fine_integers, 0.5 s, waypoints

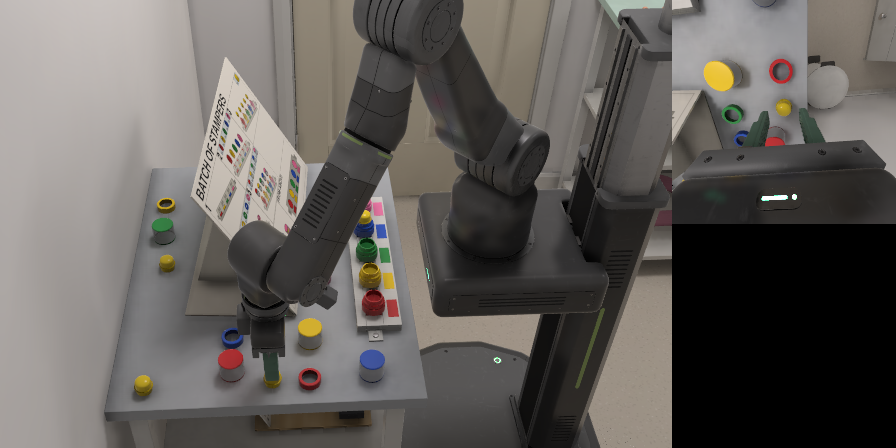R 445 267 58, -1 -1 -100, -1 100 -1, 43. Base. Camera 385 1047 1013, -4 -75 -66, -100 5 0
44453,26724,5766,118,-31357,126,4277,0,0,0

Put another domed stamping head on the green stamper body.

44469,26761,2618,114,-31377,58,4277,-9,14,0
